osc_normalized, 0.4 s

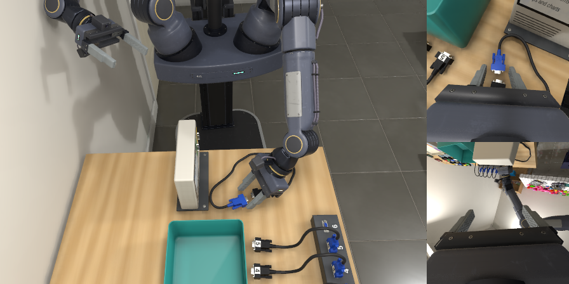R 363 -253 1130, 63 73 -27, -77 54 -34, 110. L 630 17 829, 15 -57 -81, -97 -25 0, 50. Camera 1044 -85 1632, -61 3 -79, 10 99 -4

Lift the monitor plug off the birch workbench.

[0.000, 0.000, 0.000, 0.000, 0.000, 0.000, -1.00, 0.008, -0.047, -0.064, 0.006, 0.003, -0.002, 0.82]
